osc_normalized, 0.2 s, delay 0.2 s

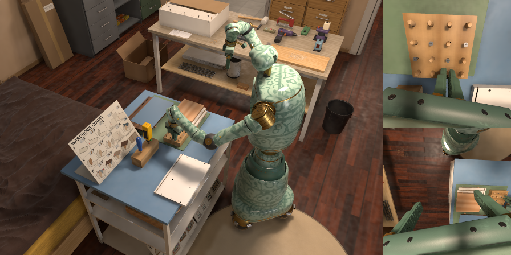R 338 -235 413, 0 0 -100, 0 100 0, 110. L 601 148 59, 0 0 -100, -90 44 0, 6. Base. Camera 172 1575 1562, 16 -71 -69, -98 -22 0

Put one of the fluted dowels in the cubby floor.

[0.000, 0.000, 0.000, 0.000, 0.000, 0.000, -1.00, 0.000, 0.003, 0.056, 0.000, 0.000, 0.000, 1.00, 0.000, 0.000, 0.000]
